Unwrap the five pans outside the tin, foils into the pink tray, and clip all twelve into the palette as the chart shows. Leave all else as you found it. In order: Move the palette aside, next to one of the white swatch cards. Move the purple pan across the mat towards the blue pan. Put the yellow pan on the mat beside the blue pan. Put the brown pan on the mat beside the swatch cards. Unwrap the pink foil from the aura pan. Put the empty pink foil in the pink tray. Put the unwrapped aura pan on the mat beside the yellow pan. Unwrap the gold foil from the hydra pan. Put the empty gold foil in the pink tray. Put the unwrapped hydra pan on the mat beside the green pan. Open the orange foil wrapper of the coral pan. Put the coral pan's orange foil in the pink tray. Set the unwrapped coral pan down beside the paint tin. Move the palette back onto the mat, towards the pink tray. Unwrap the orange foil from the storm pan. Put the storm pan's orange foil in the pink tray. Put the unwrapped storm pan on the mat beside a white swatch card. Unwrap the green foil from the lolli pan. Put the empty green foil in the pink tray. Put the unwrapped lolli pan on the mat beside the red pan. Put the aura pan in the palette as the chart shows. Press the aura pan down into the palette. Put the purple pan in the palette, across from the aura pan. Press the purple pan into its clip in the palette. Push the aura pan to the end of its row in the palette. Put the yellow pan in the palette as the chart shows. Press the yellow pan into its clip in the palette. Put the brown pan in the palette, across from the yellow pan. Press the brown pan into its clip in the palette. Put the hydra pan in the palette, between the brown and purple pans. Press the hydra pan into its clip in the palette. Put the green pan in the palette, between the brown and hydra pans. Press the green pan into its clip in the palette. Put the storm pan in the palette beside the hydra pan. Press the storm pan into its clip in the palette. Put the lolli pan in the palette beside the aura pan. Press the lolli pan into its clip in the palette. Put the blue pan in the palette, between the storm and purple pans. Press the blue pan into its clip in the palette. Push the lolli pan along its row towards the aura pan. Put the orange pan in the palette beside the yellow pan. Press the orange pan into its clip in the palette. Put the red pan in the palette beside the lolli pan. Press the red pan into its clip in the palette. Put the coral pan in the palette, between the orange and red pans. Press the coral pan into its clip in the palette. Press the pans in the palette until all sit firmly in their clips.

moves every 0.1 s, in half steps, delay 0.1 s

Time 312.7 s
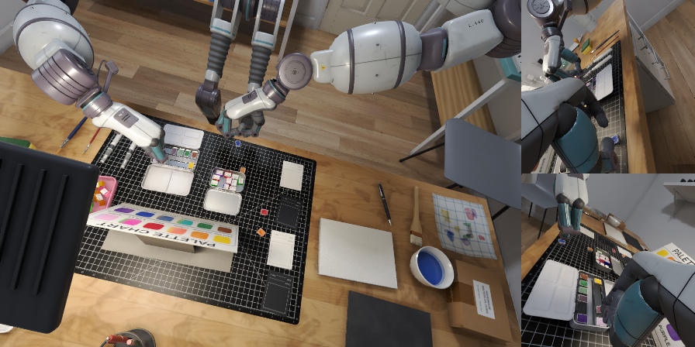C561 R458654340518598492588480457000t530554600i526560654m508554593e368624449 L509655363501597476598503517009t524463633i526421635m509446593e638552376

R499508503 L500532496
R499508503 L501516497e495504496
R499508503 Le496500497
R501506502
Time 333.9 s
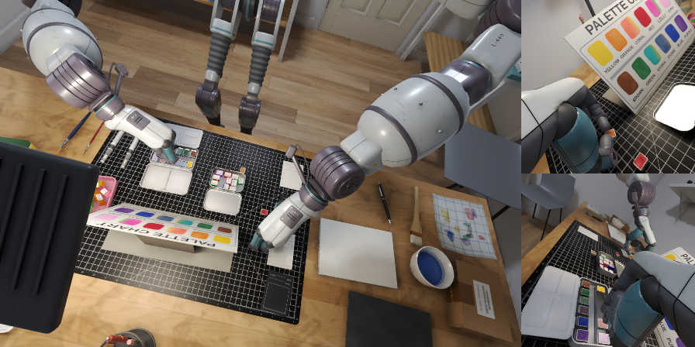C561 R463654341518598493589481459000t530554600i526561654m508554593e370625447 L527656293491600503562504579000t524458633i527429635m509446586e632547369

R420480528499494498500 L474400519492522490500m500500496e510462510
R420482526499494498500i500498500 L470394521492524490500
R432486522500494500500 L470394524492526490500
R450488516 L459404529492528490500m500499498
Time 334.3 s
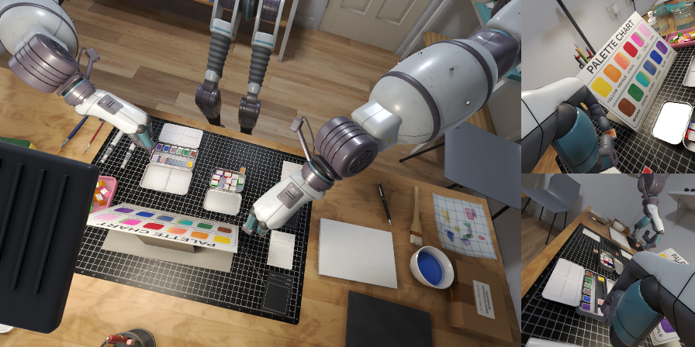C561 R448650346519598492591480463000t530555600i526561654m508554593e361619454 L523636296497600499572504569000t524458633i527429635m509446581e634538372

R463492511503496501500 L448422542491528489500e485456494
R479498507 L431450554491528489500e475462484
R489498501 L418474563491528491500m500499499e469476476
L412498572492526493500e457492467
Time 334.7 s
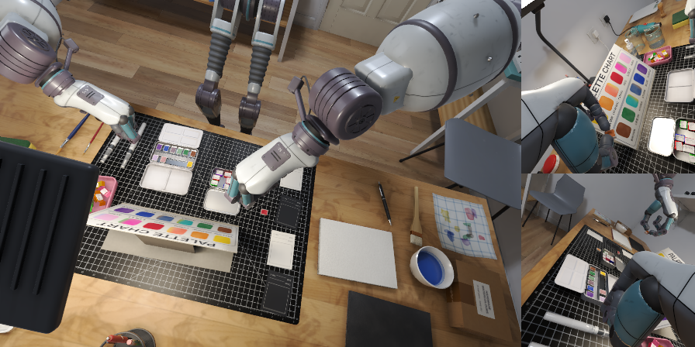C561 R440648348519598493592480466000t530554600i526560654m508554593e357615458 L514619304503600491585502553000t524458633i527429635m509445579e632529371

L411498570490526494500e454490466
L412504572490526494500e447494463
L413504571490526494500e443492463
L413506571488526495500e438496461
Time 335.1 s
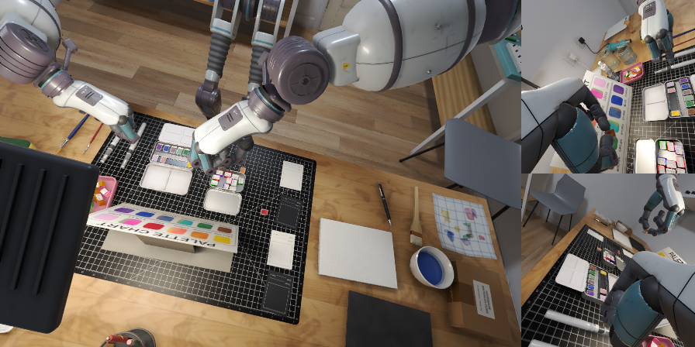C561 R440648349519598494592480465000t530554600i526560654m508554593e357615458 L496619318505598483593501536001t524458633i527429635m509445579e622528364

L417520569488526495500e437508460
Re502498499 L432544556488528495500e441524464
L452578542488528495500e450548468
L469600531487526498500e466566475
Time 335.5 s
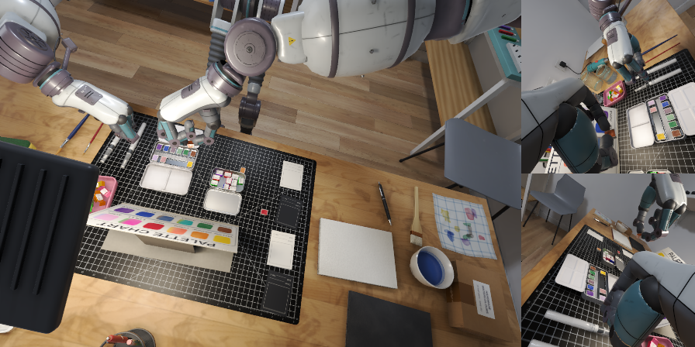C561 R440648349519598494592480466000t530554600i526560654m508554593e357615458 L479623331505596474598499518001t524458633i527429635m509445579e609529356

L477604524488526500500e469572481
L479594521488522500500e473566485
L483582519491518500500
L487562514491516500500
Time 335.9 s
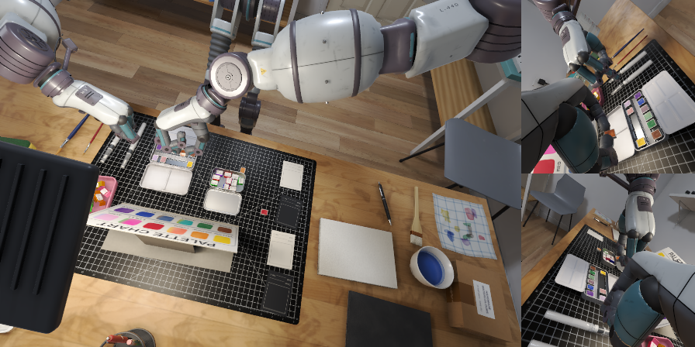C561 R440648349519598494592480465000t530554600i526560654m508554593e357615458 L473643337502594465600498500001t524458633i527429635m509445579e602542351

L491546509494512501500
L496524505496506500500
hold
L500500500500500500500
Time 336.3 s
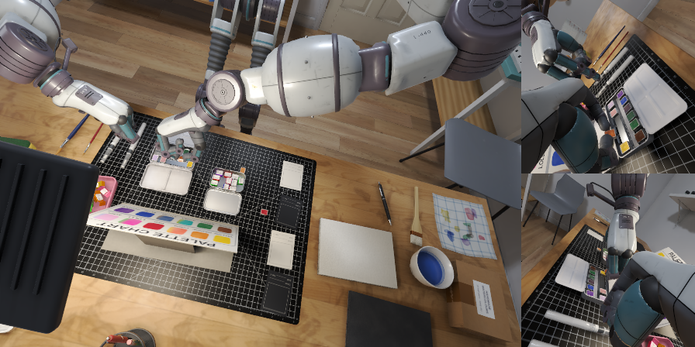C561 R440648349519598494592480465000t530554600i526560654m508554593e357615458 L471653339499592461600498492001t524458633i527429635m509445579e600550350

hold
hold
L500510500
L500522500
L500528500
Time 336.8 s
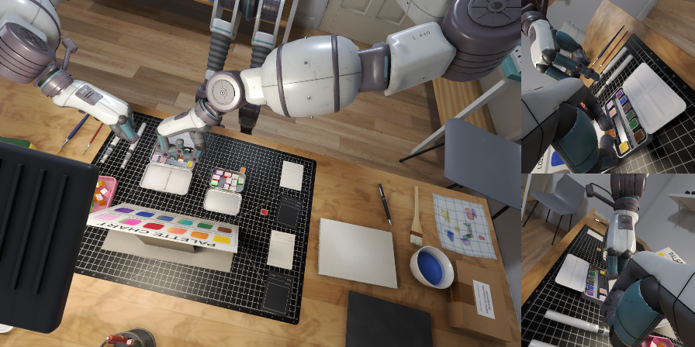C561 R440648349519598494592480465000t530554600i526560654m508554593e357615458 L471653339499592461600498492001t524458633i527429635m509445579e600550350

L500524500
L500516500
hold
hold
